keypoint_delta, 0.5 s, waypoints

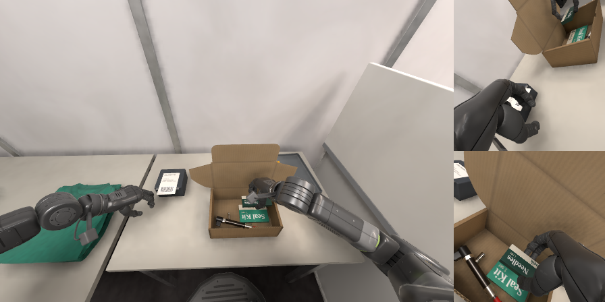R 108 518 294, -14 99 -2, -19 0 98, 36, tips 15 20 124, 24 72 125, 6 70 125, -10 43 56, -22 42 51. L -295 522 260, 12 98 13, -67 17 -72, 26, tips 15 -26 124, 24 -67 125, 6 -67 125, -10 -40 66, -22 -39 59. Base. Camera 644, 0 68 74, 100 0 0

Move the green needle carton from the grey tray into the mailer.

R501572498496501515503501485t501508499i500496499m500496499r500500500l501500500 L500500500497501497503499503t501500500i500500500m500500500r500500500l500500500
